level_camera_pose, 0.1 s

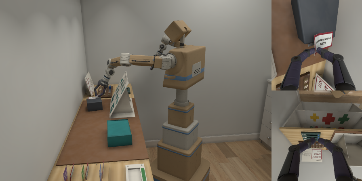R 143 451 2118, -47 88 -3, 7 0 -100, 6, tips 0 -12 146, 0 11 147. L -349 598 1776, -51 85 -13, -82 -53 -22, 0, tips 0 7 144, 0 -8 144. Base. Camera 693, -1 30 95, 100 3 0
R536613779453588497507500400006t500500500i500500500 L413650694449585487418447478000t500500500i500500500 B500500500

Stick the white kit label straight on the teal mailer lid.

Ri500500499 L413650694449585486418447478000t500492496i500512495
